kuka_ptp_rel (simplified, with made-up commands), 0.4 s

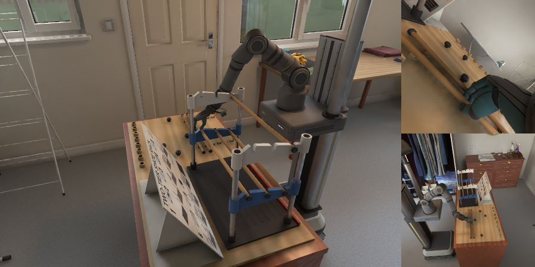R joints 6 45 -18 117 139 35 -149, 507 -123 28, 16 0 -99, 99 0 16, 7, tips 13 31 103, 19 51 104, 3 51 103. Torso joints 588. Base. Camera 835 987 704, -25 -82 -51, -95 30 -2

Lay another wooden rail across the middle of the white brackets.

PTP_REL {A1 0.02, A2 -3.26, A3 -0.06, A4 1.16, A5 -2.39, A6 -1.70, A7 1.77}
GRIP(0.0)
